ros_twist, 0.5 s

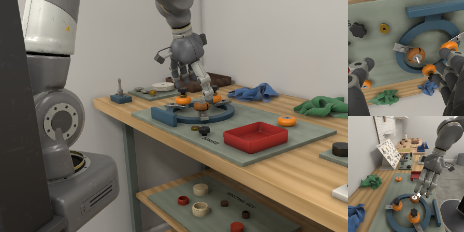R 617 -78 136, 35 -5 -94, 63 75 19, 124, tips 0 -76 177, 30 72 179, 0 71 179, -30 71 178. Base. Camera -459 -531 390, 86 43 -28, 43 -90 -6

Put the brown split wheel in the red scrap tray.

twist: {linear: {x: 0.029, y: 0.006, z: 0.006}, angular: {x: 0.25, y: -0.03, z: -0.64}}
gripper: {position: 0.092}
thumb: {thumb_x: 0.000, thumb_y: 0.022, thumb_z: -0.001}
index: {index_x: 0.000, index_y: -0.033, index_z: 0.000}
middle: {middle_x: 0.000, middle_y: -0.033, middle_z: 0.000}
ring: {ring_x: 0.000, ring_y: -0.036, ring_z: 0.000}
cmd_vel: {linear: {x: 0.000, y: 0.000}, angular: {z: 0.000}}
